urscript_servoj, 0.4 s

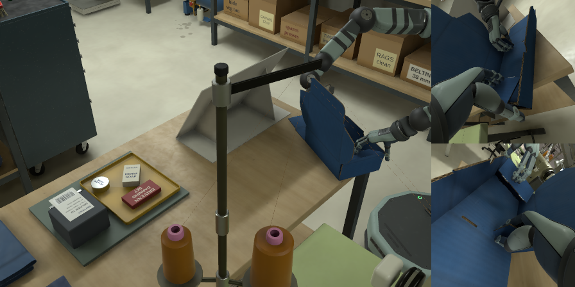R joints 100 21 46 63 13 -44 -101, 584 -101 834, -3 4 -100, 12 99 3, 0, tips 12 35 103, 18 44 105, 4 45 104, -11 47 102. L joints 121 33 40 115 18 11 -59, 500 92 882, 5 -3 -100, -74 67 -5, 79, tips 13 6 105, 18 -84 105, 4 -86 105, -11 -89 102. Torso joints 698. Base. Camera 1305 1029 1808, -23 -76 -61, -96 30 -1
servoj([1.7370, 0.3736, 0.7964, 1.1007, 0.2344, -0.7685, -1.7650]) # right
rq_move(255) # right
set_thumb([0.012, 0.035, 0.103]) # right
set_index([0.018, 0.044, 0.105]) # right
set_middle([0.004, 0.045, 0.104]) # right
set_ring([-0.011, 0.047, 0.102]) # right
servoj([2.1125, 0.5742, 0.6952, 2.0013, 0.3057, 0.1966, -1.0220]) # left
rq_move(6) # left
set_thumb([0.013, 0.006, 0.105]) # left
set_index([0.018, -0.084, 0.105]) # left
set_middle([0.004, -0.086, 0.105]) # left
set_ring([-0.011, -0.089, 0.102]) # left
set_torso([0.698])
set_base([0.000, 0.000, 0.0000])

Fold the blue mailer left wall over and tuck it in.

servoj([1.7321, 0.3714, 0.7954, 1.0951, 0.2344, -0.7698, -1.7650]) # right
set_thumb([0.015, 0.063, 0.087]) # right
set_index([0.016, 0.025, 0.094]) # right
set_middle([0.004, 0.038, 0.100]) # right
set_ring([-0.010, 0.044, 0.101]) # right
servoj([2.1239, 0.5254, 0.7194, 2.0542, 0.3832, 0.3128, -0.8367]) # left
rq_move(114) # left
set_thumb([0.013, -0.021, 0.106]) # left
set_index([0.017, -0.068, 0.106]) # left
set_middle([0.004, -0.076, 0.105]) # left
set_ring([-0.011, -0.079, 0.102]) # left
